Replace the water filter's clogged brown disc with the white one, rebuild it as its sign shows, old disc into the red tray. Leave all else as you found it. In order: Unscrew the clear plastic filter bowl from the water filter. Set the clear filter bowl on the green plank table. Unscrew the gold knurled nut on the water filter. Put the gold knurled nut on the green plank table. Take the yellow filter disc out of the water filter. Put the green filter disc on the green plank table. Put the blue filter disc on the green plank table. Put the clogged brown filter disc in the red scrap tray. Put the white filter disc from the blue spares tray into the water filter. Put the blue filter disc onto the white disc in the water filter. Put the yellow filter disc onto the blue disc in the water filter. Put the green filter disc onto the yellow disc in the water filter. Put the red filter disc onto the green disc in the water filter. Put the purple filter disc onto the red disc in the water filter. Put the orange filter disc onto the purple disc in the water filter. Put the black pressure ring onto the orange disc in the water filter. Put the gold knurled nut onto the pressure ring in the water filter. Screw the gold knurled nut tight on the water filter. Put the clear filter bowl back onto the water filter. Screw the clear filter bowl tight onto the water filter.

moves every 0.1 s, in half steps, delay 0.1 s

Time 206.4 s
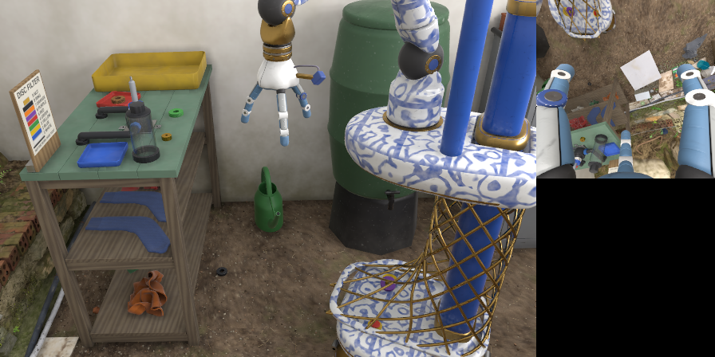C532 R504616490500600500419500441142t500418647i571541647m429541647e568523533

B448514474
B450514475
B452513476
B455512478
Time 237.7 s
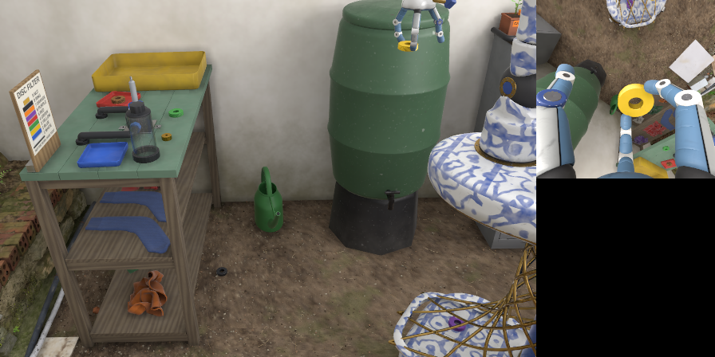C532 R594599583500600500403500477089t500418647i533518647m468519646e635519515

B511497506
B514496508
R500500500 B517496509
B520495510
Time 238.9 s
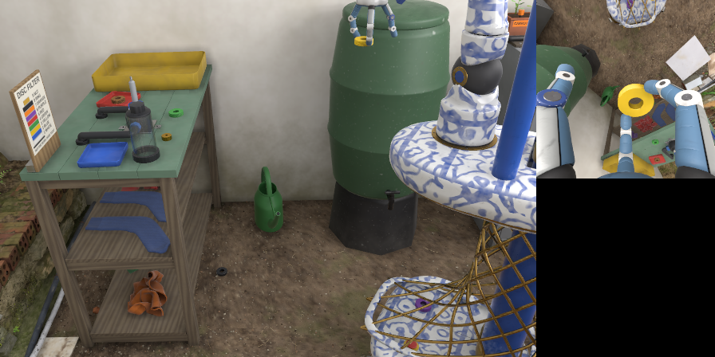C532 R562599601500600500406500465089t500418647i533518647m468519646e611519537

B541490522
B543490523
B545490524
B547489524
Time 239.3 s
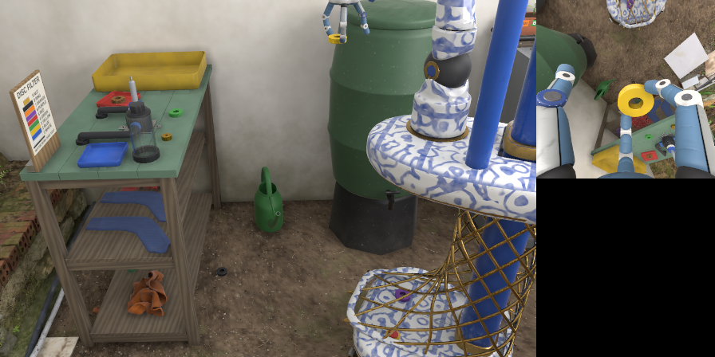C532 R541599610500600500409500458089t500418647i533518647m468519646e596519549

B548489525
B549489526
B549489526
B550488526
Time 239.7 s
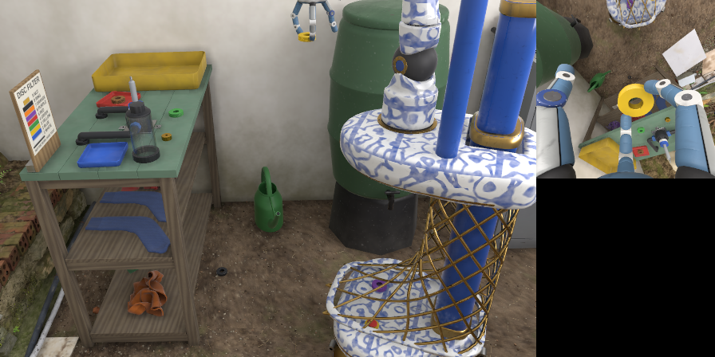C532 R521599617500600500412500452089t500418647i533518647m468519646e578519561

B550488526
B551489527
B551489527
B550489527
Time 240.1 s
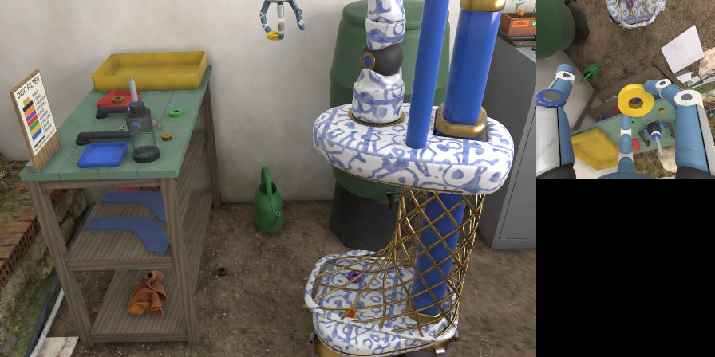C532 R497599623500600500417500445089t500418647i533518647m468519646e559519573

B550488527
B550488526
B549489525
B549489525
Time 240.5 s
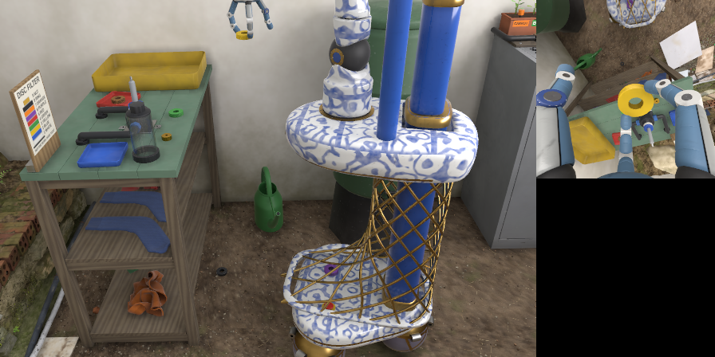C532 R473599627500600500421500438089t500418647i533518647m468519646e539519582

B547489525
B545490524
B544490523
B542490522
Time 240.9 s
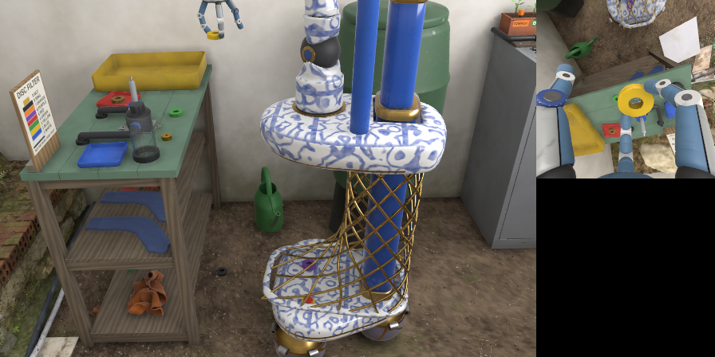C532 R451599629500600500426500433089t500418647i533518647m468519646e520519589

B541491522
B539491521
B536491519
B534492518
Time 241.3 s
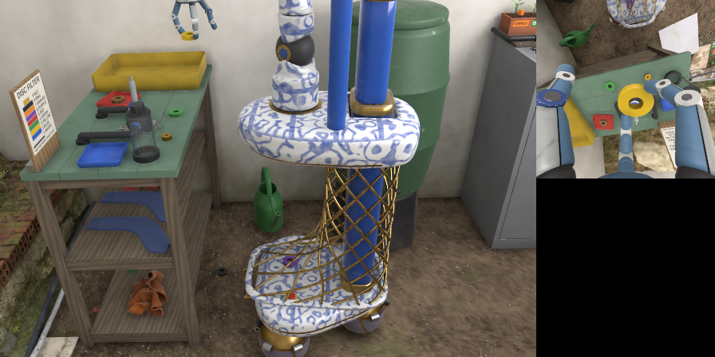C532 R431599630500600500430500428089t500418647i533518647m468519646e503519594

B532493517
B530493516
B527494514
B523494512
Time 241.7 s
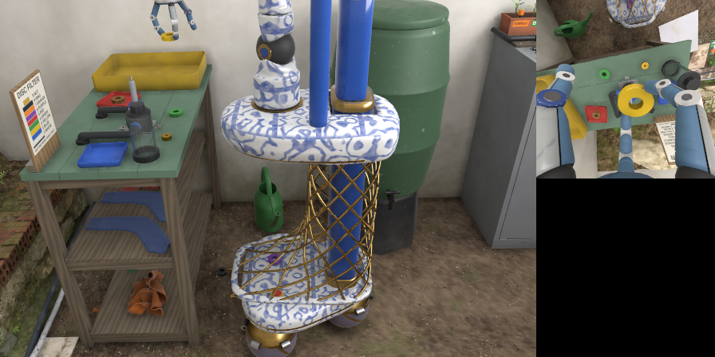C532 R417599630500600500434500425089t500418647i533518647m468519646e490519597

B521495511
B518495510
B515496508
B512497506
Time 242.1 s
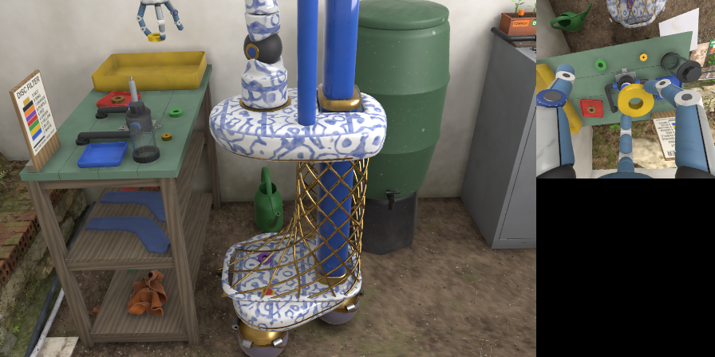C532 R408599629500600500436500423089t500418647i533518647m468519646e482519599

B509498505
B506499503
B503499501
hold
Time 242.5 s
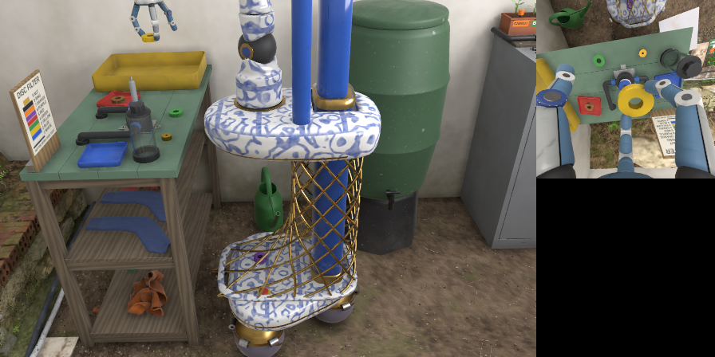C532 R405599629500600500437500422089t500418647i533518647m468519646e479519599

hold
hold
hold
hold
R478518508
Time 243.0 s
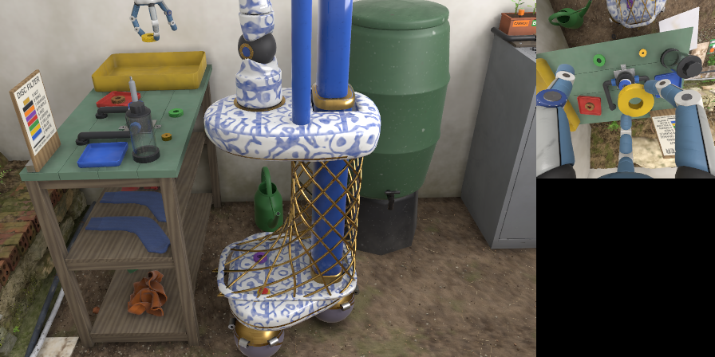C532 R405599629500600500437500422089t500418647i533518647m468519646e479519599

R452536516
R429552523
R421562527
R418566527
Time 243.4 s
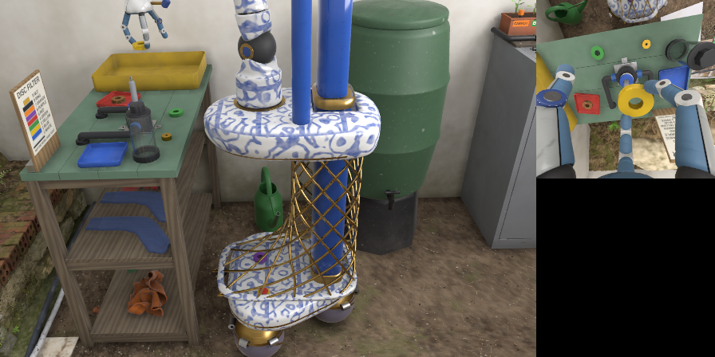C532 R391610633501600500437500422089t500418647i533518647m468519646e465522608

R415566527
R426556523
R445544518
R470524509
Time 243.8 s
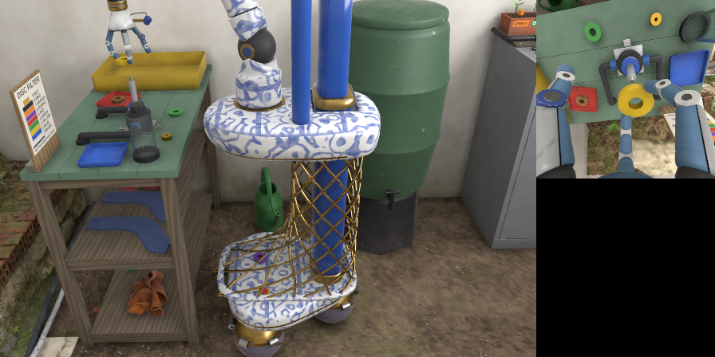C532 R376622638501600500437500422089t500418647i533518647m468519646e448530616

hold
hold
R502498501
hold
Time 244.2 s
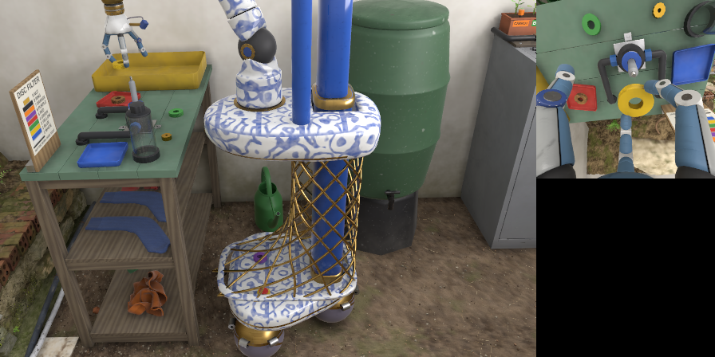C532 R374623639500600500437500422089t500418647i533518647m468519646e447531617

hold
R517512498
R532524495
R532528495
R521530496
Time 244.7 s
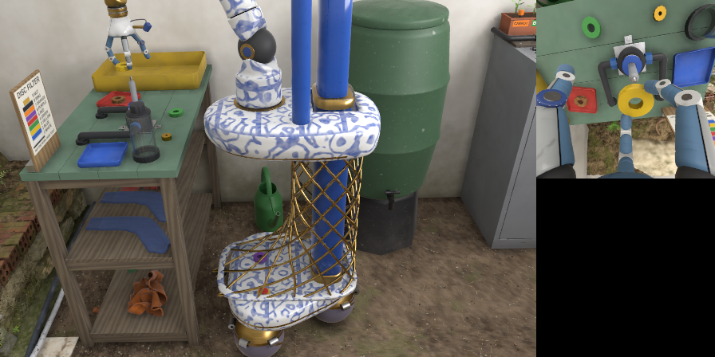C532 R379626638500600500437500422089t500418647i533518647m468519646e450529616

R511534499
R504534501
R500536500
R498538499
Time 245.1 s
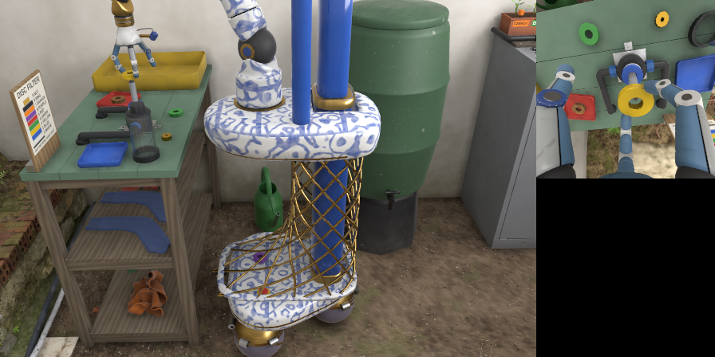C532 R381634638500600500437500422089t500418647i533518647m468519646e448531617

R500542500
R500546500
R500550500
R500550500
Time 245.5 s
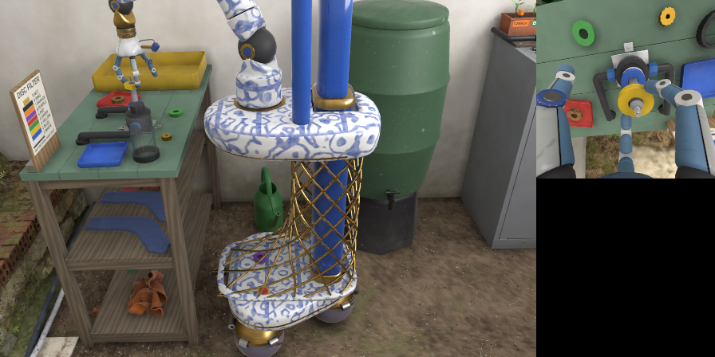C532 R381644638500600500437500423089t500418647i533518647m468519646e444534619

R500548500
R500542500
R500532500500500500500
R500524500
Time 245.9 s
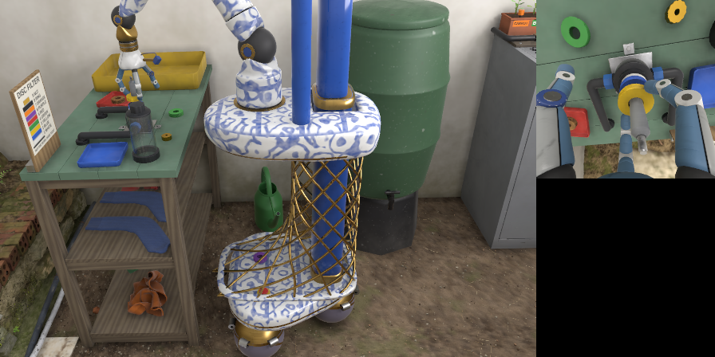C532 R381654638500600500437500422089t500418647i533518647m468519646e439537621

R500512500
hold
hold
Rt500513500i499500500m499500501
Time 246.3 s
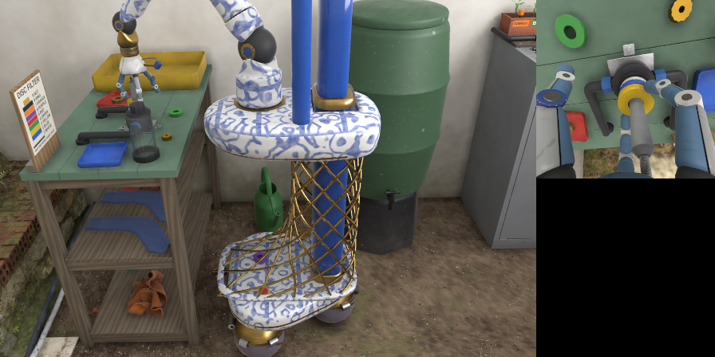C532 R381656638500600500437500422089t500418647i533518647m468519646e439538622

Rt500518500
Rt500519499m500499500
Rt500516499
Rt500516500
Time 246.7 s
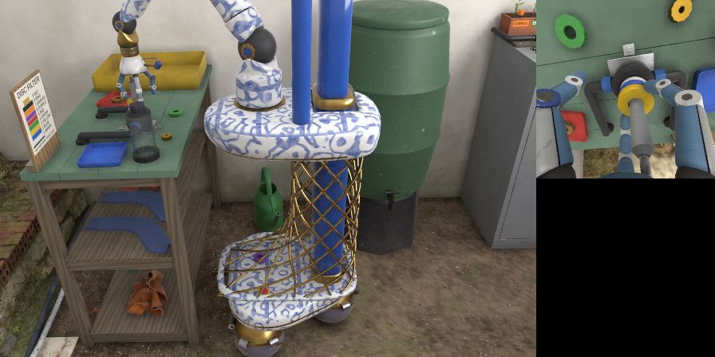C532 R381656638500600500437500422076t500439647i533518647m466519647e439538622

Rt500514500i508506500m492505500
Ri510507500m491506500
hold
Ri503502500m497502500
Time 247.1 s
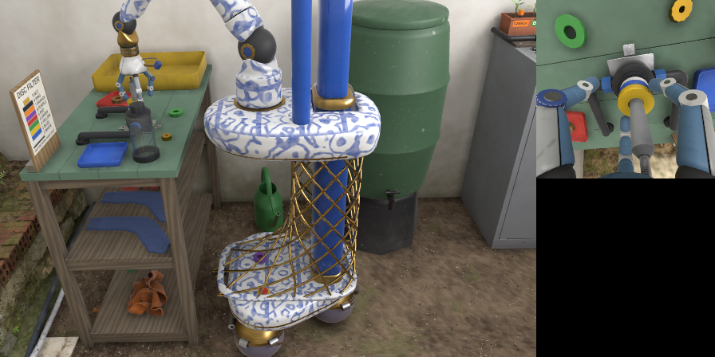C532 R381656638500600500437500422079t500452647i541524647m459524647e439538622

hold
R502488501500506500500m501499500
R503468502500516500500
R516456512500538500500
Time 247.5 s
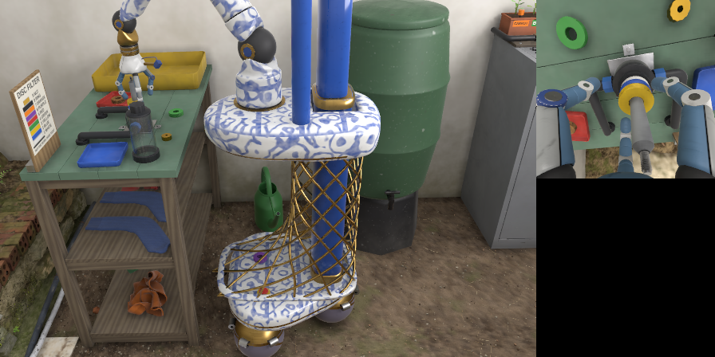C532 R381653638500600500433500426079t500452647i541524647m459524647e440536621

R537454531500564500500
R555464546500578500500
R568480556500578500500
R570500560500578500500
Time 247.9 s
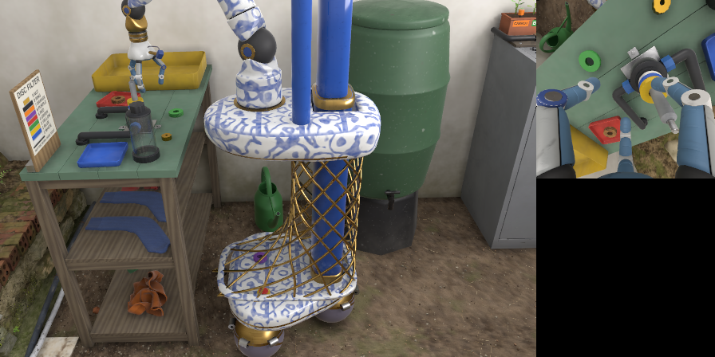C532 R392645647500600500404500471079t500452647i541524647m459523647e448531618

R568516559500584500500
R559534548500588500500
R544556537500590500500
R527566524500578500500
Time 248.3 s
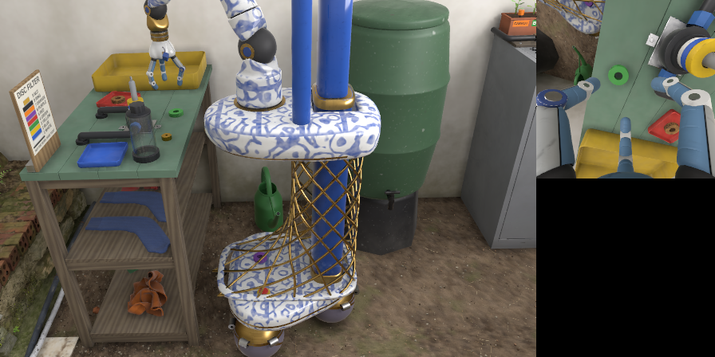C532 R404653658500600500407500536079t500452647i541524647m459523647e448532621

R513558513500558500500
R505538504501536498500
R500516500
R500504500502504501500
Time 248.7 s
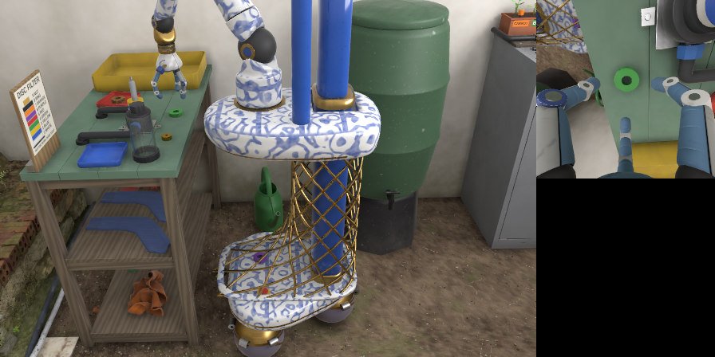C532 R406662659500600500421501562079t500452647i541524647m459523647e443536623

hold
hold
R498518499500498500500
R498540499
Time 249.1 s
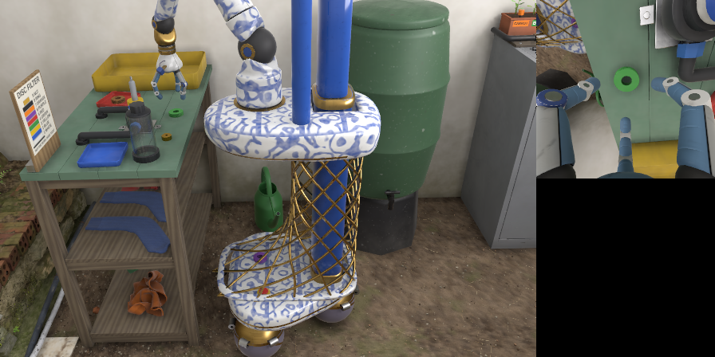C532 R406663659500600500421500562079t500452647i541524647m459523647e442536624

R499554502
R499558502
R499548502
R499534502
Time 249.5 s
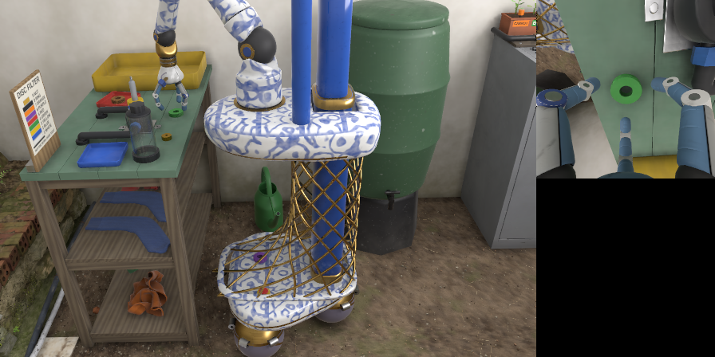C532 R406675660500600500421500562079t500452647i541524647m459523647e436543629

R500524500
R500518500
R500510500
hold
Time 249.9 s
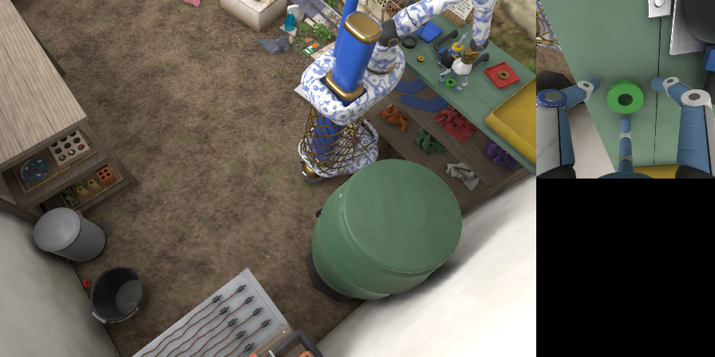C566 R726850539500600500600500500079t500452647i541524647m459523647e685716544

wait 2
Rt500505500i496497500m504498500
hold
Rt500505500i496497500m504498500
Rt500505500i495497500m505497500
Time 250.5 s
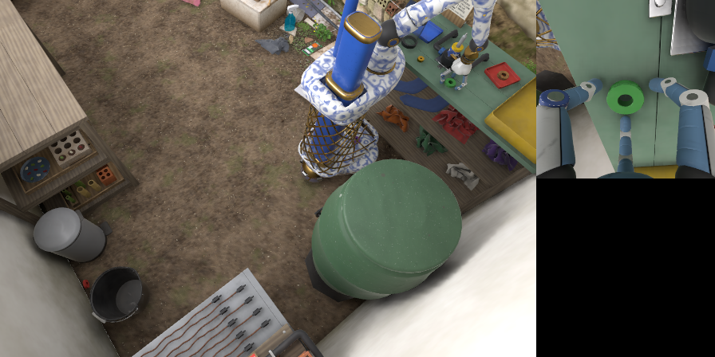C566 R725850539500600500600500500071t500457647i538522647m462522647e685716544

Rt500505500i495497500m505497500
Rt500505500i495497500m505497500
Rt500506500i495497500m505497500
Rt500505500i495497500m505497500
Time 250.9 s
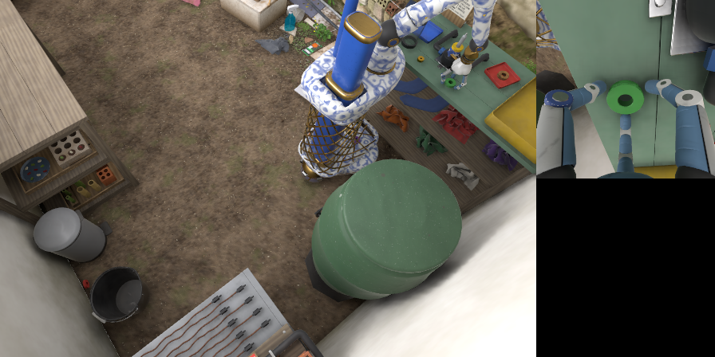C566 R725850539500600500600500500059t500463647i533519647m468519647e685716544

Rt500506500i495497500m505497500
Rt500506500i495497500m505497500
Rt500506500i495497500m505497500
Rt500504499i494497498m505497498
Rt500512495i484491493m516491493
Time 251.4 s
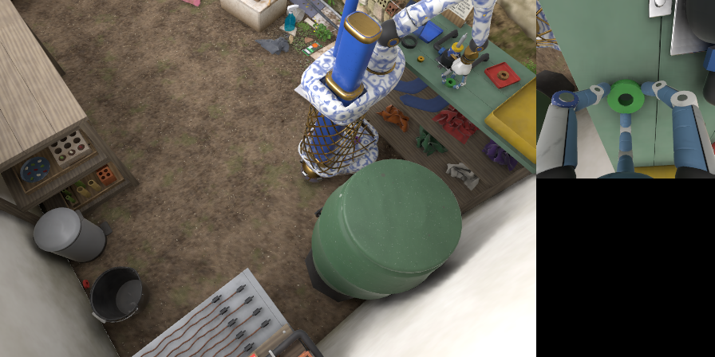C566 R725850539500600500600500500049t500468647i529516648m472517647e685716544

Rt500520491i474485487m525485487
R500488500t500523490i472484485m528484485
R500464500t500522491i473484486
R498436500m527484486
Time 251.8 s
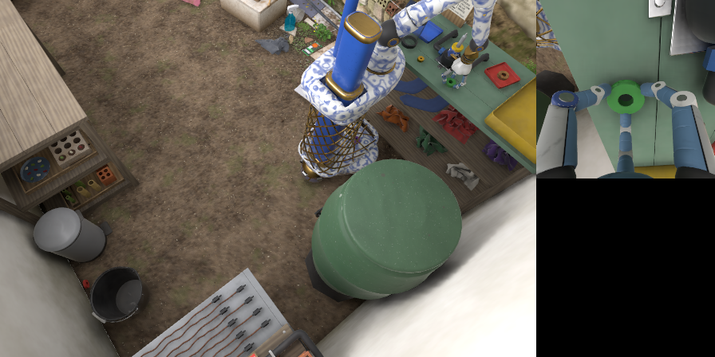C566 R725848539500600500600500500046t500470646i527516646m473516646e683714544

R498414499
R500402502
R502398508
R503402520
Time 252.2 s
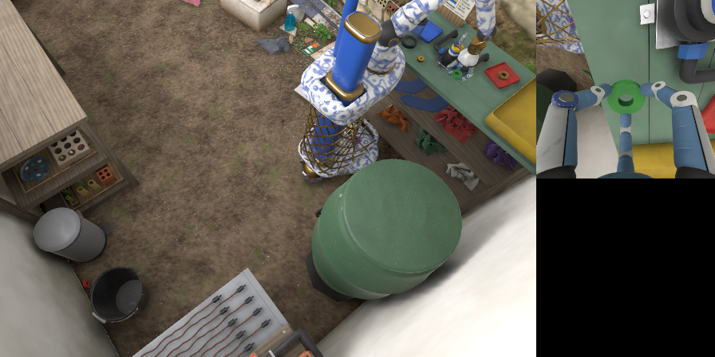C566 R725829539501600500600499500046t500470646i527516646m473516646e670704545

R507406535
R509416551
R513426569
R514438579
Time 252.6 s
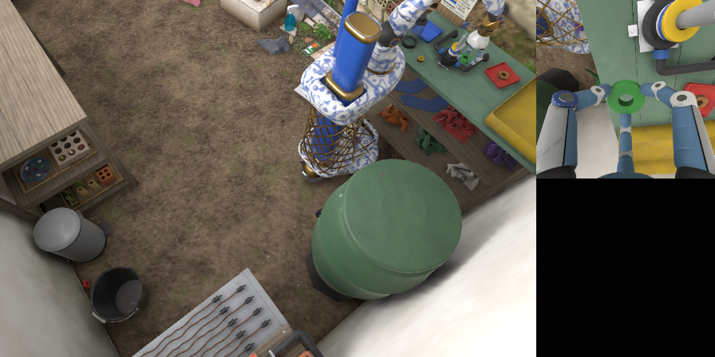C566 R727809548501600500600499500046t500470646i527516646m473516646e660698548

R515446583
R516448587
R516452591
R513476575
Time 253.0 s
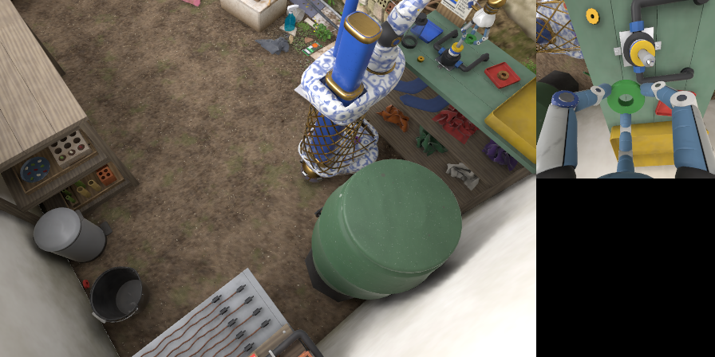C566 R730796569500600500600500500046t500470646i527516646m473516646e658698553

R508514549
R504528526
R502516508
R500504500
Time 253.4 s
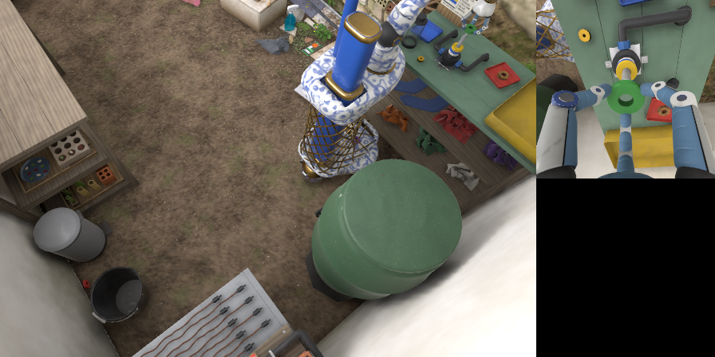C566 R732799576500600500600500500046t500470646i527516646m473516646e661700556

hold
hold
R500512500500498500500
R500526500
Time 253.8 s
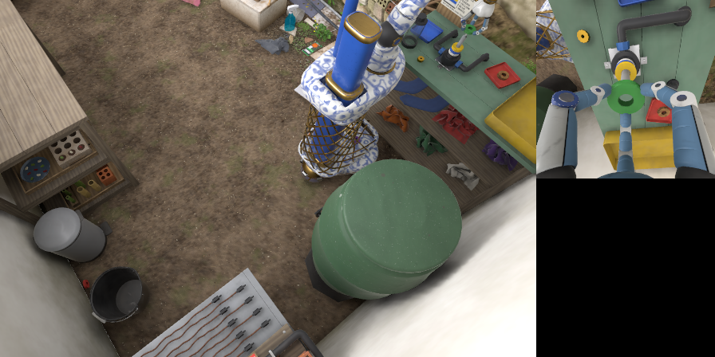C566 R732799576500600500600500500046t500470646i527516646m473516646e662700556

R500534500
R500536500
R500538500
R500540500
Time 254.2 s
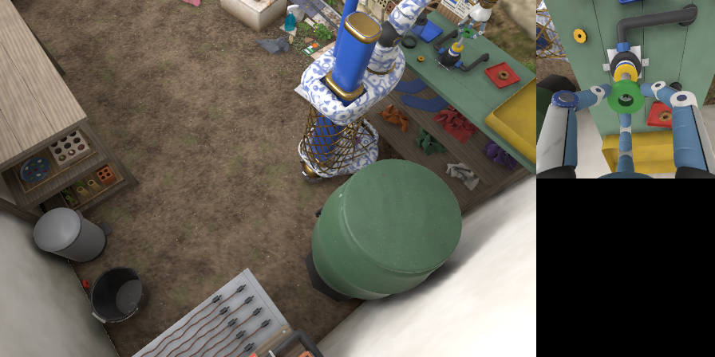C566 R731807576500600500600500501046t500470646i527516646m473516646e665702557

R500544500
R500548500
R500546500
R500540500
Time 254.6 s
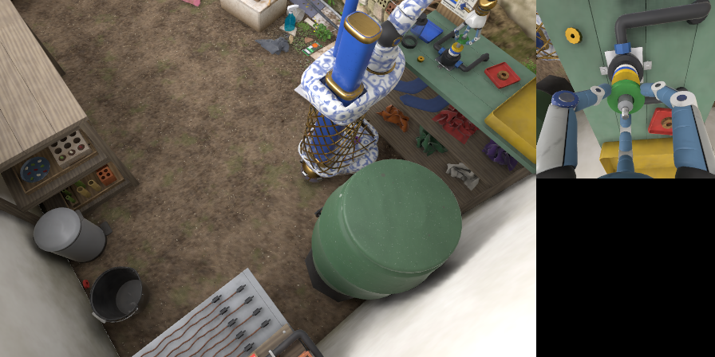C566 R731817576500600500600500501046t500470646i527516646m473516646e669706559

R500530500
R500522500
R500512500
hold
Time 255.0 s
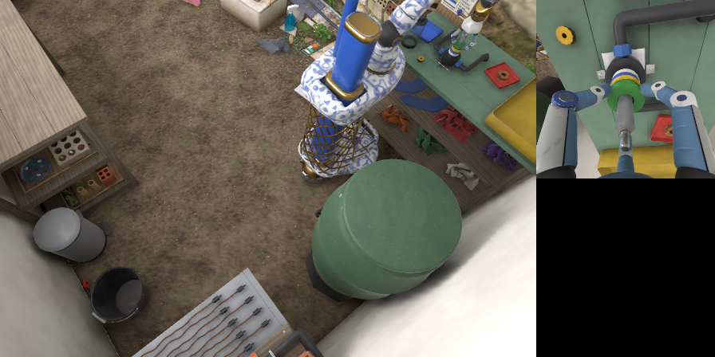C566 R732823576500600500600500501046t500470646i527516646m473516646e672708560

hold
R500498500500496500500t500516494i479488491m521488491
R500500500500492500500t500506499i493496498m507496498
Rt500499500i501500500m499500500
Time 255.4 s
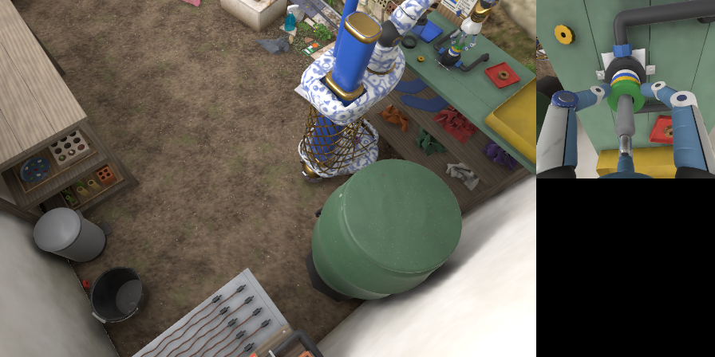C566 R732824576500600500600500504046t500469646i527516647m473516646e672708560

Rt500499500i501501500m499501500
Rt500498500i501501500m499501500
R500494500t500498500i502501500m499501500
R500474500500504500500t500495500i505503500m496503500
R500450500500508500500t500489500i510506500m490505500
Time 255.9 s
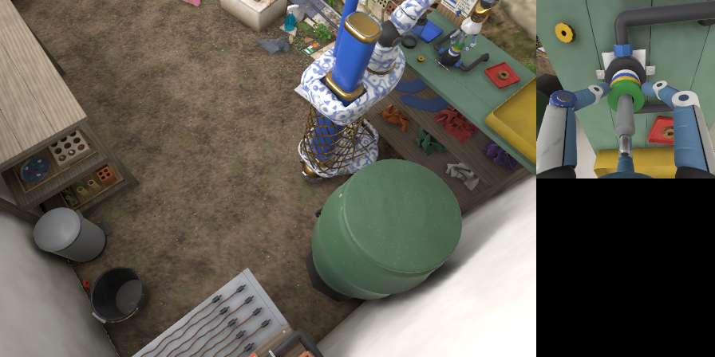C566 R732822576500600500600500504052t500466647i530517647m470517647e670707559

R500432500t500488500i511506500m489506500
R500420500i508504500m492504500
R498416499
R495416497500498500500t500498500
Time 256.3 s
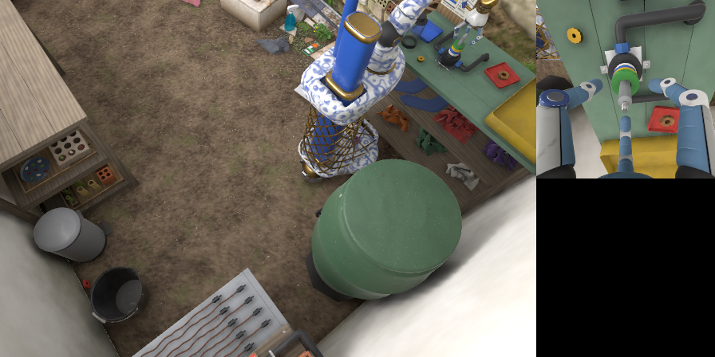C566 R732807576500600500600500501076t500454647i540523647m460523647e663701557

R482420486500490500500
R465426474500480502500
R445442460499468502500
R430458450498458500500
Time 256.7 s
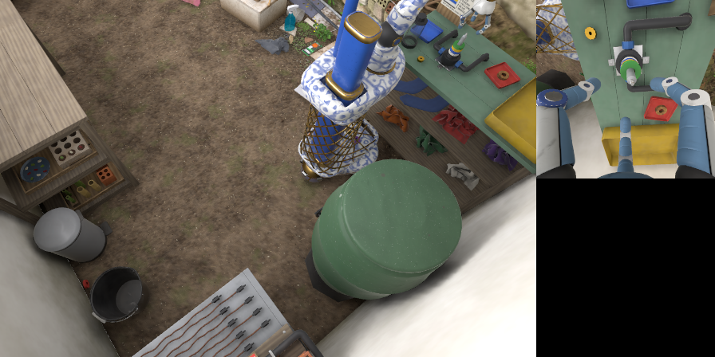C566 R726790572500600501599500512077t500453647i541523647m460523647e651695550

R424468443498454500500
R424470443499456502500
R435476454499462502500
R450482465499470502500
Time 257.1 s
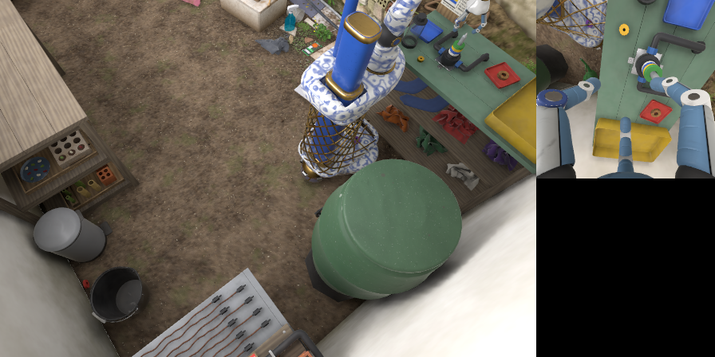C566 R710783560501600500590499543077t500453647i541523647m460523647e634690542

R472492480499484502500
R492498494500494502500
hold
hold
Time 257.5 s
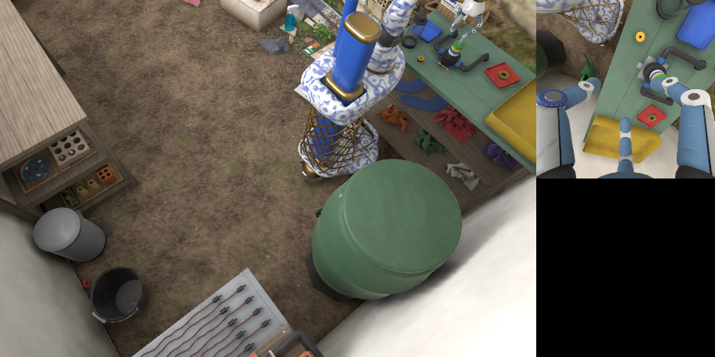C566 R705781557500600501585499552077t500453647i541523647m460523647e630690540

hold
B497501498
B492502496
B486503493
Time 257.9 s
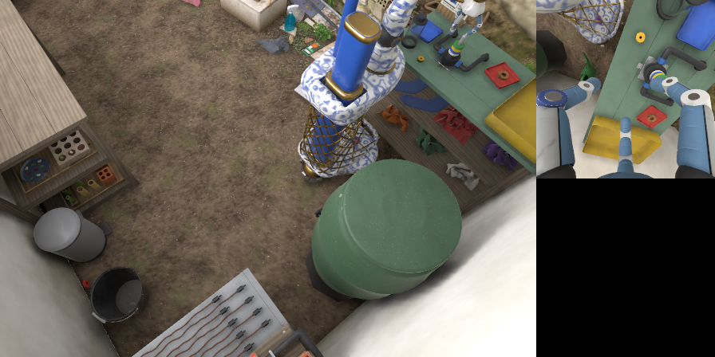C566 R704781556500600500586500552077t500453647i541523647m460523647e629690540

B481505489
B476507486
B471508483
B465509481
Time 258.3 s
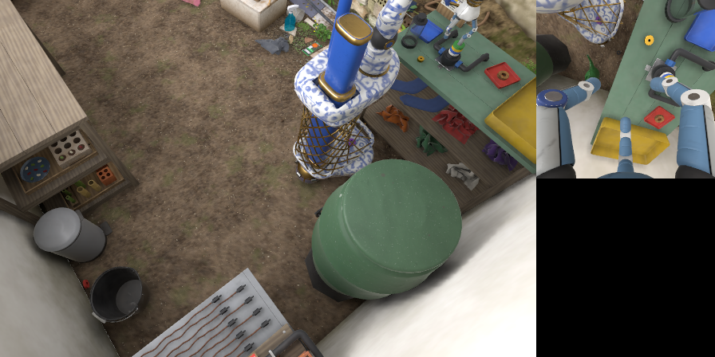C566 R695781548500600500588500548077t500453647i541523647m460523647e620690535

B460511478
B457512475
B453513472
B449514471
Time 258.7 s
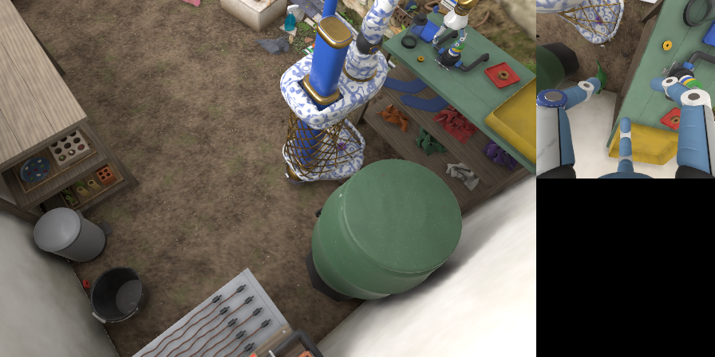C566 R679781535500600500591500542077t500453647i541523647m460523647e602690527

B445516469
B442517467
B440517466
B438517465
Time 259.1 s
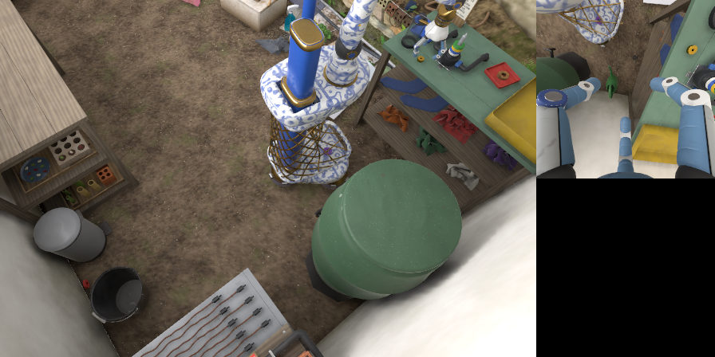C566 R654781519500600500595500532077t500453647i541523647m460523647e578690519

B436518464
B435519463
B435519463
B435519463
